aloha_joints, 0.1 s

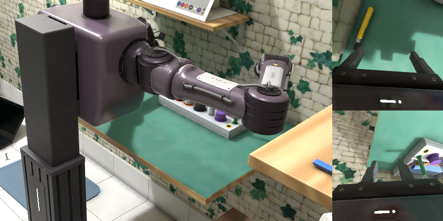R joints 99 87 -101 120 -57 -5 97, 484 -322 121, 46 21 -86, -42 91 0, 47. L joints 37 0 18 75 50 -106 45, 612 316 44, 26 -33 -91, -93 -33 -15, 107. Torso joints 699. Base. Camera -694 -990 852, 64 61 -48, 71 -71 5
[0.640, 0.001, 0.318, 1.311, 0.868, -1.848, 0.778, 0.97, 1.720, 1.526, -1.769, 2.101, -0.998, -0.094, 1.684, 0.43, 0.699, 0.000, 0.000, 0.000]

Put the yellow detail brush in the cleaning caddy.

[0.748, 0.007, 0.378, 1.135, 0.789, -1.868, 0.728, 0.97, 1.720, 1.526, -1.769, 2.101, -0.998, -0.094, 1.684, 0.43, 0.699, 0.000, 0.000, 0.000]
